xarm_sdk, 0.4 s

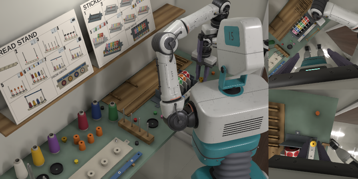R 506 -79 48, 0 0 -100, -82 -58 0, 35. L 304 -26 357, 0 0 -100, 0 -100 0, 128. Base. Camera -961 652 1382, 73 -17 -66, -25 -97 -2
right.set_servo_cartesian([505.7, -79.1, 48.1, 179.9, 0.1, -54.9])
right.set_gripper_position(233)
left.set_servo_cartesian([304.2, -25.6, 357.0, 179.9, 0.0, 0.1])
left.set_gripper_position(850)
base.move(0.0, 0.0, 0.0)

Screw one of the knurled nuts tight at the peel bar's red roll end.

right.set_servo_cartesian([505.6, -79.1, 48.0, 179.9, 0.2, -6.4])
left.set_servo_cartesian([304.5, -25.5, 357.0, 179.9, 0.0, 0.1])
base.move(-0.1, 0.0, 0.0)
